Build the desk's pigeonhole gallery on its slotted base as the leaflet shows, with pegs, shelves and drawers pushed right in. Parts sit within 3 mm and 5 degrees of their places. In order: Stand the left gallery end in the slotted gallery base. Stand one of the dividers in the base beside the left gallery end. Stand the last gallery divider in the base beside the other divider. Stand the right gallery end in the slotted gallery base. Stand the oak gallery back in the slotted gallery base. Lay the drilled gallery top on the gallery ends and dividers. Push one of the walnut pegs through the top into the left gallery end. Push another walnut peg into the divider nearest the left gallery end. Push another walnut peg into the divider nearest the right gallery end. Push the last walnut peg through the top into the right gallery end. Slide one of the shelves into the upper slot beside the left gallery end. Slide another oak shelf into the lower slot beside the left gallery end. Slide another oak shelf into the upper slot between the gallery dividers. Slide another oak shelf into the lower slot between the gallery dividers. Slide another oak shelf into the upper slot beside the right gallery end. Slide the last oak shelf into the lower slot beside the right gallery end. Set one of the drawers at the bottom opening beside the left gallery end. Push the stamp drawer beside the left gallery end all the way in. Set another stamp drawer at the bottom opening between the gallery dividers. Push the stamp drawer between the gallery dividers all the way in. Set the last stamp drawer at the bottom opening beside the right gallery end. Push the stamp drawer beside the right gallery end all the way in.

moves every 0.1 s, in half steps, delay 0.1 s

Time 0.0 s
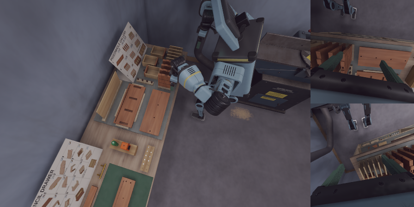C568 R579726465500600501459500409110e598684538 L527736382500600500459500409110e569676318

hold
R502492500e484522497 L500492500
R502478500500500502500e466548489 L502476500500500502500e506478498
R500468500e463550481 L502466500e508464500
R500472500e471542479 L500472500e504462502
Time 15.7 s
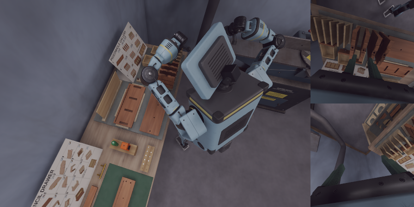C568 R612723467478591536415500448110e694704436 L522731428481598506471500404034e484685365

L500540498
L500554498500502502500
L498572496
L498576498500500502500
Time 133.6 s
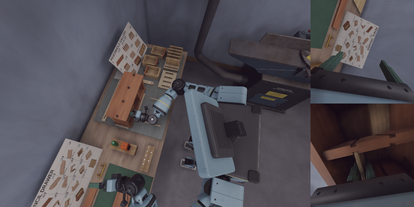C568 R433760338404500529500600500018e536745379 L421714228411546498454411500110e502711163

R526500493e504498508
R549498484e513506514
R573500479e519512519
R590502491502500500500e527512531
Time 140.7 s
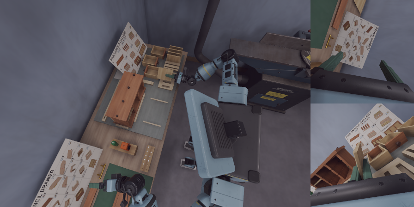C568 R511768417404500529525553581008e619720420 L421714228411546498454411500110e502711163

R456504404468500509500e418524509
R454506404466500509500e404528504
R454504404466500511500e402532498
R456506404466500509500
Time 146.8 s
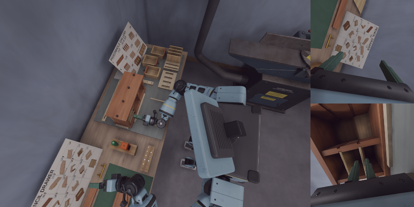C568 R451773335404500529500600501018e541751381 L421715228411546498454411500110e502711163

R582478553516500495500
R573486571524500493500
R565494582530500493500e559464572
R563496586532500493500e565458568
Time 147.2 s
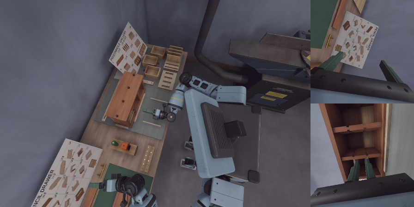C568 R469769347404500529504599514018e552748396 L421714228411546498454411500110e502711163

R563496586532502491500e572460563
R563496586532502491500e578460559
R563498586532500491500e584460553
R561498586532500491500e592458549
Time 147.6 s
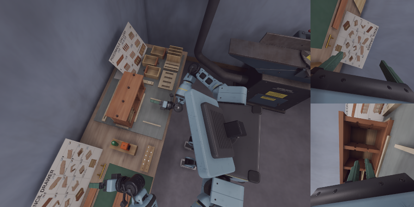C568 R483769366404500529511592538018e568739410 L421715228411546498454411500110e502711163

R561498584532500491500e598460540
R563498584532500491500e601460532
R563496586532500491500e605460522
R563496584532500491500e607462514
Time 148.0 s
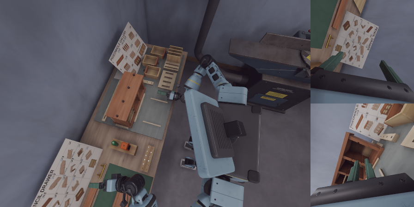C568 R497768385404500529518579559018e590730419 L421715228411546498454411500110e502711163

R563498584532500491500e606466504
R563498584532500491500e608468496
R563496586530500491500
R563498586530500491500
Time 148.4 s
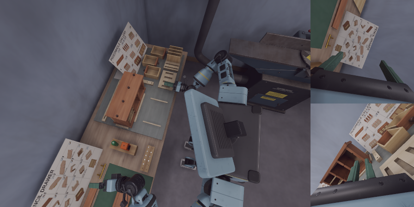C568 R512767404404500529523561576018e614722421 L421714228411546498454411500110e502711163

R561496586532500491500
R561496584532500491500e575476477
R563498584532500491500e569482473
R563498584532500493500e555482476
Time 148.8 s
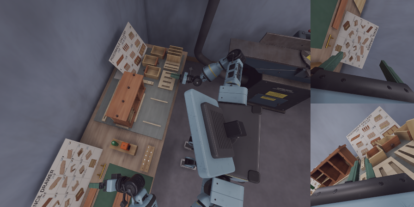C568 R526767423404500529526539588018e633715416 L421715228411546498454411500110e502711163

R563498584532500491500
R563498584530500491500
R561498584530500491500
R557508584528502493500
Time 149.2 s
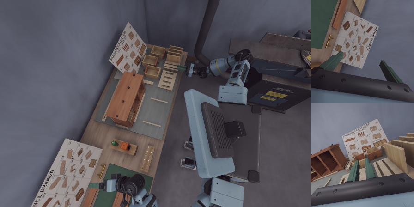C568 R540767441404500528528515595018e643711411 L421714228411546498454411500110e502711163

R553520584522502493500
R539532573514500495500
R524540559
R514534540502500500500
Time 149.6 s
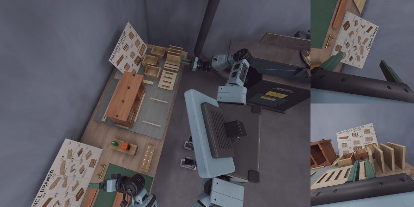C568 R550772458404500528528500596018e641710412 L421714228411546498454411500110e502711163

R507522524
R505512514
R502506508
hold
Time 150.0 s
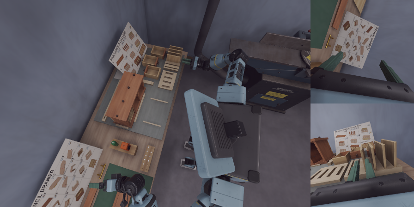C568 R552776463404500528528500596018e635713415 L421714228411546498454411500110e502711163

R500502500
hold
hold
R492508504
R482516509
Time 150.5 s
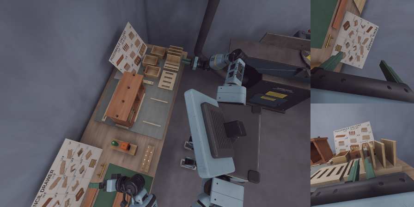C568 R551777464404500529529500596018e634714415 L421714228411546498454411500110e502711163

R466520513500502500500
R451518518
R441510518
R443504518
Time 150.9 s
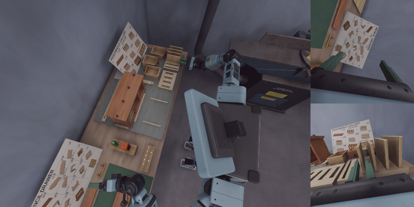C568 R543781467404500529529500596018e628717418 L421714228411546498454411500110e502711163

R456500514
R470500509
R486500505
R496500502
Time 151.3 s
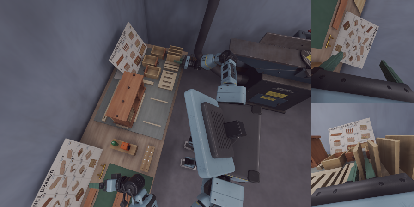C568 R534781469404500529529500596018e621720419 L421714228411546498454411500110e502711163

hold
R500500500500500500483
hold
hold
hold
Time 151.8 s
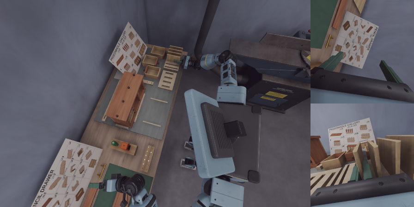C568 R534781469404500529529500596008e621720419 L421714228411546498454411500110e502711163

R500494500
R500482500
R500464500
R500446500
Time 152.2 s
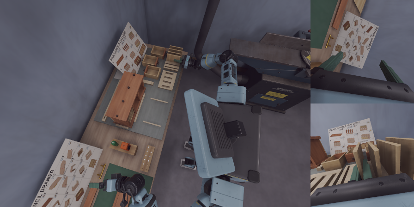C568 R534778470404500529529500596008e622719419 L421714228411546498454411500110e502711163

R495442486496500500500
R485446465486498505500
R472460441476500509500
R461480423468500509500
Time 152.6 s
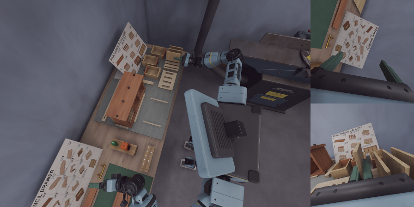C568 R532766464404500530530507595008e631714417 L421714228411546498454411500110e502711163

R457490414466498511500
R457494412466498511500
R455494412464500511500
R455494412464500511500
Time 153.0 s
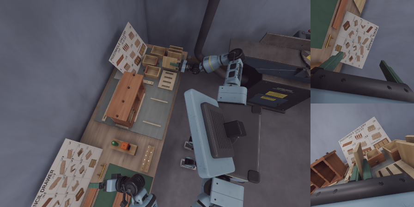C568 R523764445404500529528534590008e632714416 L421714228411546498454411500110e502711163

R457496412464500509500
R457496414464500509500
R457496414464498511500
R457494412466498511500
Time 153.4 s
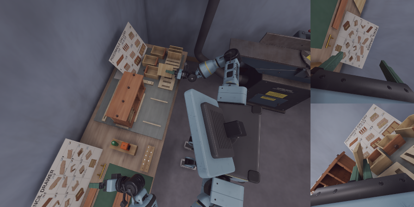C568 R513763426404501529524560577008e627716418 L421714228411546498454411500110e502711163

R457494412464500511500
R457496412464500511500e434520512
R455496412464500511500
R455492412466500511500
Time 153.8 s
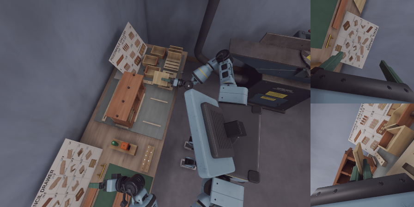C568 R501761404404500529517582555008e611721421 L421714228411546498454411500110e502711163

R457496412464500509500
R457494412464500511500
R457494412464500511500
R457494414464500511500e405530482
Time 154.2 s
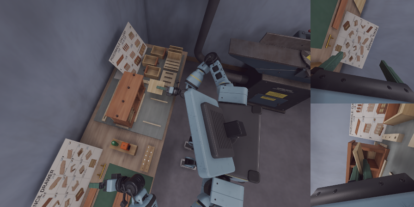C568 R493761387404500529510594533008e597726421 L421714228411546498454411500110e502711163

R457494412466500509500e403530474
R455496412466500509500e407536466
R455498416470500509500e414538459
R455502426480500507500e422532457
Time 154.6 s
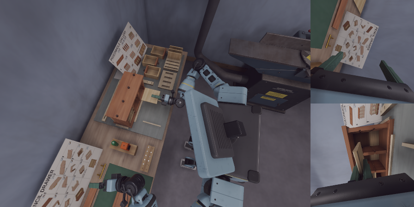C568 R483759367404501529503600508008e576733415 L421714228411546498454411500110e502711163

R462504443490500504500e439524462
R473504463496500502500e461514473
R483504479
R492502490
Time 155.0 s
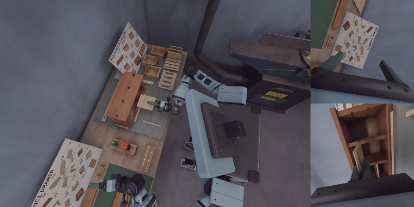C568 R475760356405500530500600500008e562739407 L421714228411546498454411500110e502711163

R496502496
hold
hold
hold
R492498500
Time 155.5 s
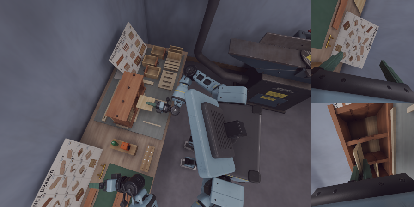C568 R474760355404500530500600501008e560740406 L421714228411546498454411500110e502711163

R482496501
R478496503
R482498505
R486500505
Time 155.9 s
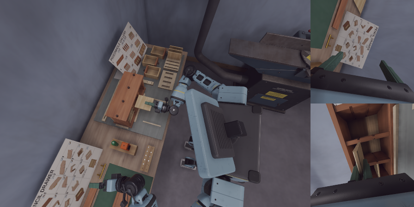C568 R471760356405500530500600501008e559739405 L421714228411546498454411500110e503711163

R488500504
hold
hold
hold
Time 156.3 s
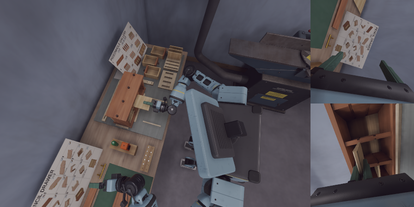C568 R469760356404500530500600501008e559739405 L421714228411546498454411500110e503711163

R490500502
R478500507
R464500511
R454500514e484490495
